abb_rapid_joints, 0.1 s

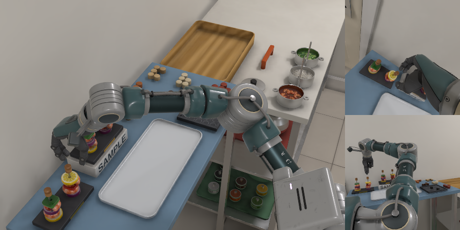R joints 122 20 -99 70 93 -74 43, 654 -3 159, 1 0 -100, 99 15 1, 35, tips 15 22 125, 24 72 125, 7 72 125, -9 39 61, -22 40 55. Torso joints 456. Base. Camera 27 513 957, 42 -64 -65, -83 -55 0
MoveAbsJ [122.4,20.0,-99.2,70.5,92.6,-73.9,43.1], vmax, fine, tool0;
g_MoveTo 35.0;
Set_thumb [15.2,21.7,124.7];
Set_index [24.1,71.5,125.2];
Set_middle [6.5,71.9,125.1];
Set_ring [-9.4,39.3,61.3];
Set_little [-21.6,39.8,54.9];
Set_torso [456.2];
Set_base [0.0,0.0,0.0];

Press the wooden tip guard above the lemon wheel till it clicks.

MoveAbsJ [126.2,23.9,-97.2,78.1,93.7,-78.1,46.7], vmax, fine, tool0;
g_MoveTo 59.7;
Set_thumb [15.2,8.7,124.7];
Set_index [24.1,84.5,125.2];
Set_middle [6.5,83.5,125.1];
Set_ring [-9.5,39.8,64.1];
Set_little [-21.6,39.8,56.9];
Set_base [-0.1,-0.1,0.0];
